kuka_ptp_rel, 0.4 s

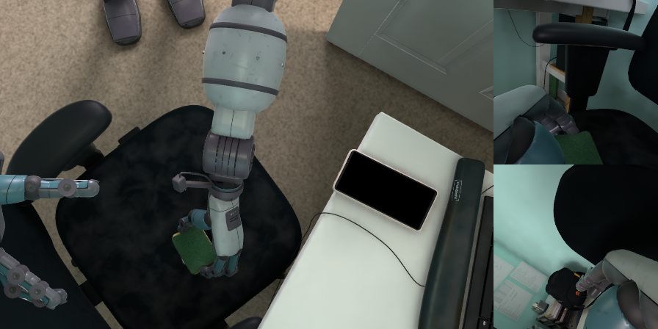R joints 21 6 0 128 32 -37 69, 671 -114 981, 55 83 -4, 83 -55 -4, 119, tips 21 -14 152, 30 130 154, 6 130 155. L joints 38 11 -29 76 12 -30 57, 744 -6 531, 18 -59 -79, -96 -28 0, 77, tips 22 -9 153, 30 -105 154, 6 -108 155. Torso joints 448. Camera 688 114 1678, -7 2 -100, 26 96 0

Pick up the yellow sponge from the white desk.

L: PTP_REL {A1 0.24, A2 -0.78, A3 0.00, A4 -1.31, A5 -0.53, A6 0.74, A7 -0.04}
L: GRIP(61.9)
